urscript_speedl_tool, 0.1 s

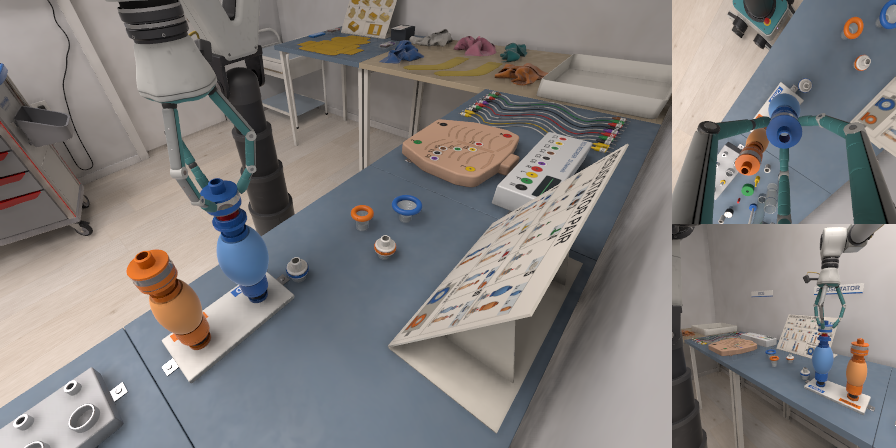R -190 269 383, 0 100 0, 81 0 -58, 47, tips 0 -29 199, 26 15 199, -26 15 199. Base. Camera 540, -4 67 74, 100 6 0

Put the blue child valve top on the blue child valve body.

speedl(in_tool([0.001, 0.001, 0.021, 0.00, 0.00, 0.00]), a=5)
rq_move(209)
set_thumb([0.000, 0.000, 0.000])
set_index([0.000, 0.000, 0.000])
set_middle([0.000, 0.000, 0.000])
set_base([0.000, 0.000, 0.00])
